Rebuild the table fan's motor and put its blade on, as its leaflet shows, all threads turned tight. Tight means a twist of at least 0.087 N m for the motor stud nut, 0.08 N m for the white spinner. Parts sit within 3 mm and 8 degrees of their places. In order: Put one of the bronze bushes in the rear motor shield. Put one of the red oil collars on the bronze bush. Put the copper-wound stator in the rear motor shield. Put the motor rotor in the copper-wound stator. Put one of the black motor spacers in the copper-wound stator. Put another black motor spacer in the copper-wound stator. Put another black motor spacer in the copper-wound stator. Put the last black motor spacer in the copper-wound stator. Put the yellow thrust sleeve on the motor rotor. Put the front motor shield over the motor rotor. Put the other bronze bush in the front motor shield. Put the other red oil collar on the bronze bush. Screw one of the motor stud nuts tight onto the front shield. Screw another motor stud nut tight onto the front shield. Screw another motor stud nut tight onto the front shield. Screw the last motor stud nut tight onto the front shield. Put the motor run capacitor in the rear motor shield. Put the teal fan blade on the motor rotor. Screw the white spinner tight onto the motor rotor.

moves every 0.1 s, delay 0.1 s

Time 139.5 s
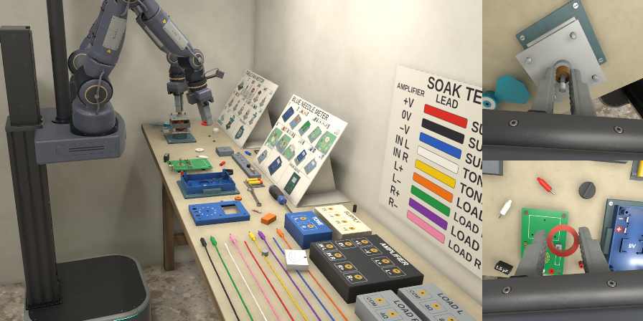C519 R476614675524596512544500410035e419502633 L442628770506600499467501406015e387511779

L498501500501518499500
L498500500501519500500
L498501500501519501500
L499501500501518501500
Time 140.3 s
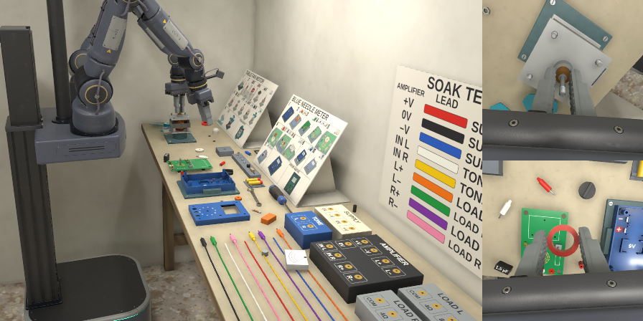C519 R476614675524596512544500410035e419502633 L442630770503600498427501431015e387514783

hold
hold
L499502499501500501500
L500504499
L500504499
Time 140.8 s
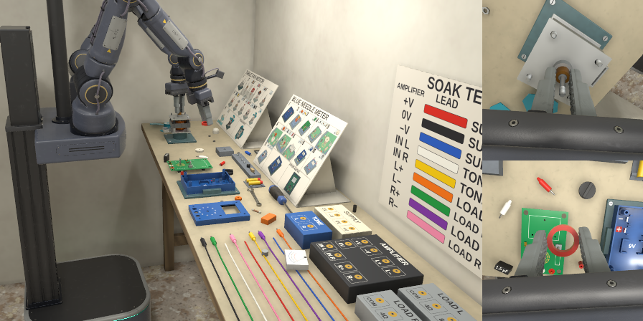C519 R476614675524596512544500410035e419502633 L441630770502600499427501431015e388514783

L499503500500500500510
L498501500500500501508
hold
hold
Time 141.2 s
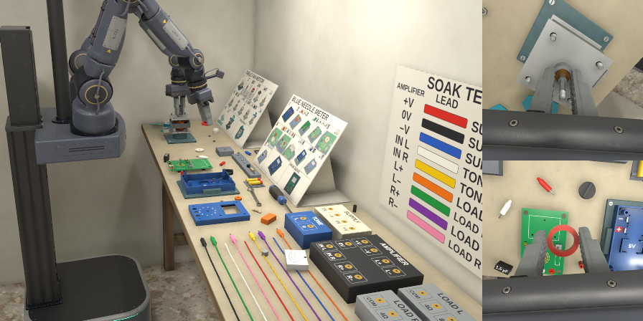C519 R476614675524596512544500410035e419502633 L442631770501600499427500432024e389515783

hold
hold
R494499516500499500500 L499482499
R488498533500498500500 L499463500
R484498544500497500500 L497452503500498499500
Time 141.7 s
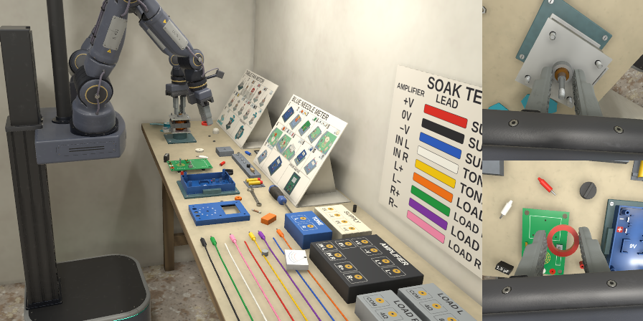C519 R476614678524596513545500411035e419502634 L442629770501600499427500431023e387514783

R483498547500497500500 L493455506500495500500
R483498550500497500500 L485470513500490500500
R484498549500497500500 L477490521500484500500
R484498549501497500500 L474504525500481500500
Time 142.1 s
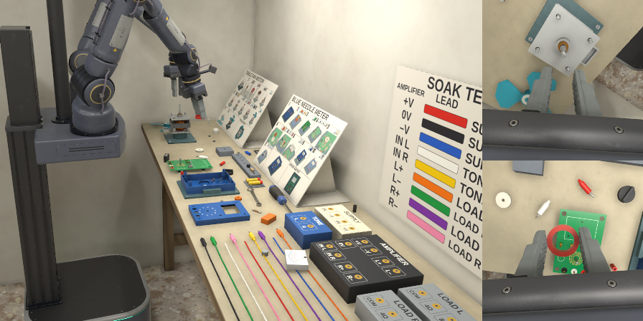C519 R468613698524596513548500413035e422502645 L438611773502600500433501426023e374507781

R483498549501497500500 L474512524500481500500
R483497550500497500500 L474515524500481501500
R483497548500497500500 L474515524500481500500
R483498549501497500500 L474515524500481500500
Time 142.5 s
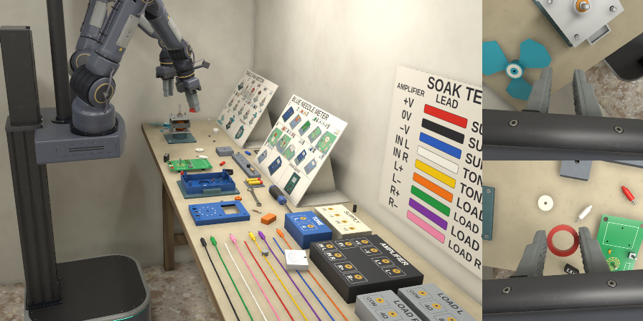C519 R461613720523596514552500415035e423503659 L427615784501600500457500410023e367505782

R483498549501497500500 L473514524500482500500
R483498549500497500500 L473514524500481500500
R483498549500497499500 L474515524501480500500
R483498549501497499500 L474515524501481500500
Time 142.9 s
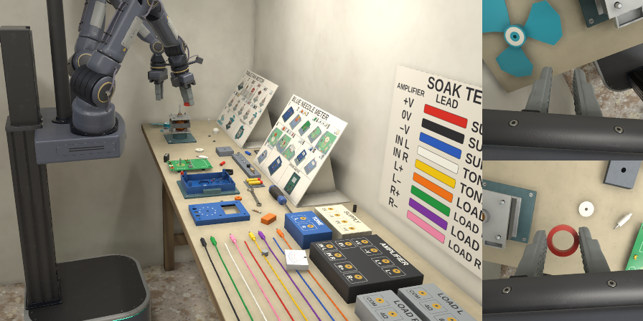C519 R453612741522596515556500417035e423507673 L416622795502600500484500401023e363505783

R484497548501497500500 L475514523500482500500
R485498546501497500500 L477513521500481500500
R486501542501497500500 L480511518500481500500
R490508528 L484508513500481500500
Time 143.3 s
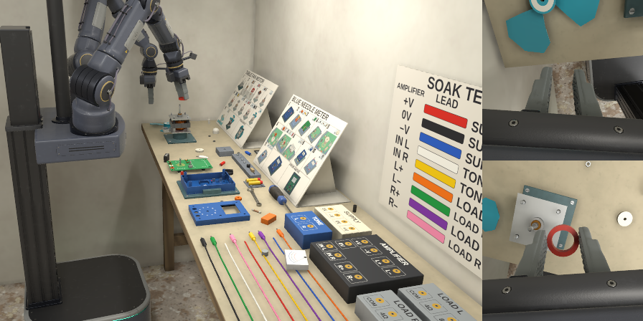C519 R446612763522596516560500420035e421512688 L405629805502600500514500401023e362506786

R494513514500499500500 L488505509500482500500
R498510503 L494502504501490500500
R500504500
L500499499500500500500
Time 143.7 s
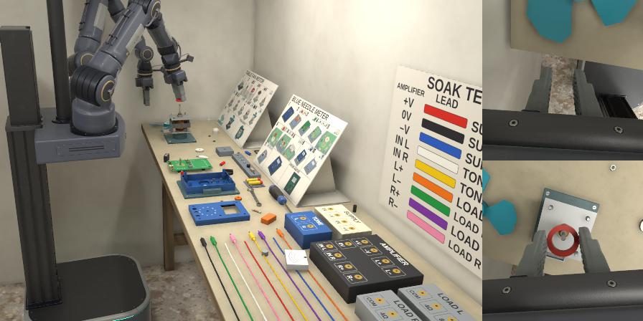C519 R443616771522596516561500421035e420517696 L400632810502600501537500407023e362507787

hold
hold
hold
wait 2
R499499498e504501498 L500499498
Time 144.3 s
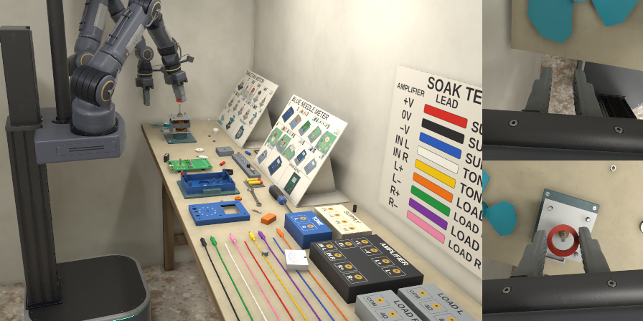C519 R443616771522596517561500421035e420517696 L400632810502600501537500407023e362507787

hold
R500499498
L499499498
hold
R499501499
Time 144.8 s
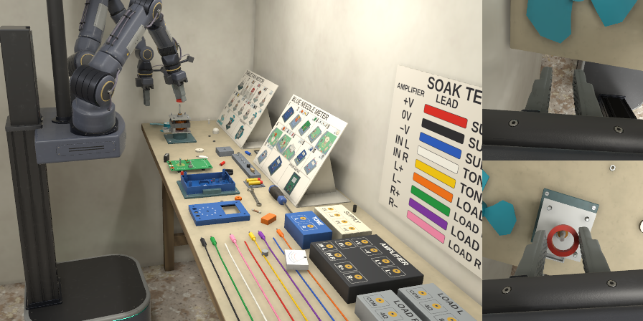C519 R443616771522596517561500421035e421518695 L400632809502600501537500407023e362507787

R498509499
R498518498
R498522498
R498522499
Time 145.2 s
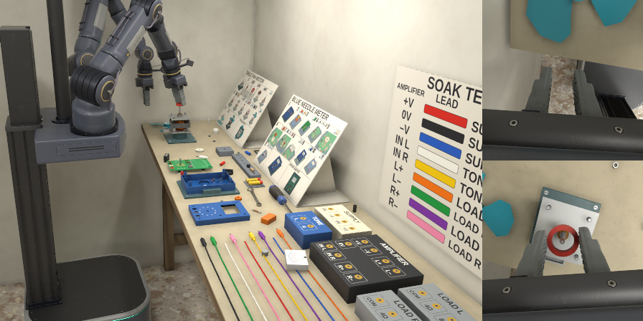C519 R443621771522596517561500421035e421519697 L400632809502600501537500407023e362507787

R498519499
R498516498500498500500
R499509499501492500500
R499504499501486500500
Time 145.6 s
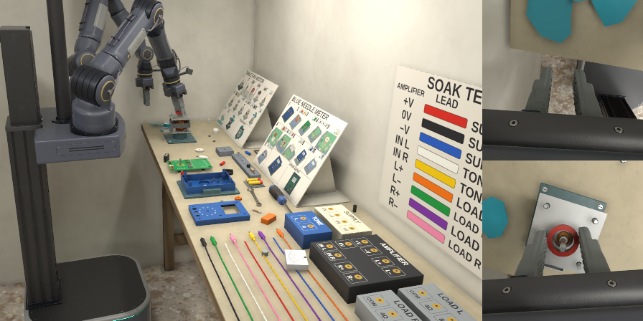C519 R442630771521596517563500423035e421523701 L400632809502600501537500407023e362507787

R499501499500482500500
R499500499500481499500
R499500500500482500500
R499500500500482500500
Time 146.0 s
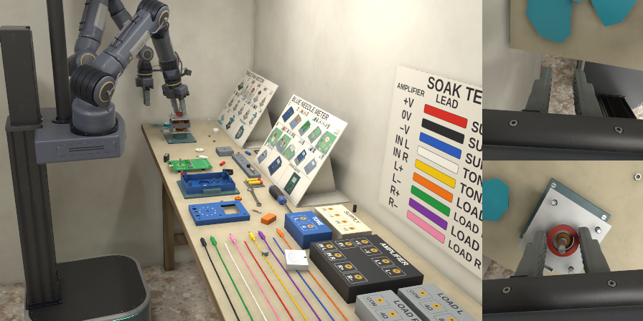C519 R442630771516596523582500442035e426524698 L400632809502600501537500407023e362507787

R499500499500482500500
R499500499500483500500
R499500499500489500500
hold
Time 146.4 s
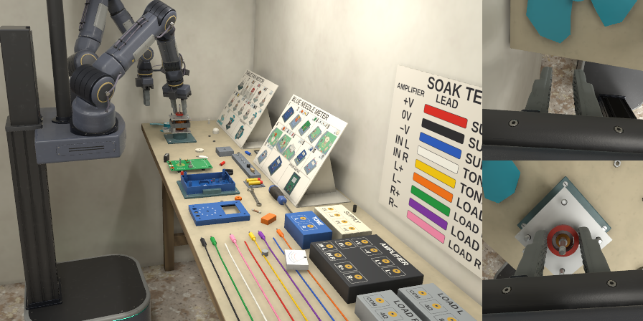C519 R442631771510596526594500465035e433526694 L400632809502600501537500407023e362507787

hold
hold
hold
R499501498
R499504498
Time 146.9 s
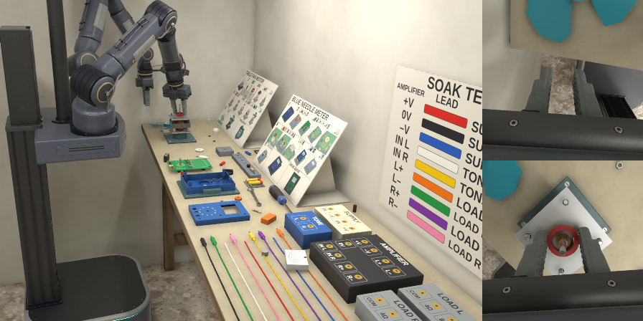C519 R442631771510596526594500466035e434526694 L400632809502600501537500407023e362507787

R499504499
R499503499500500500510
R500501499500500500508
hold
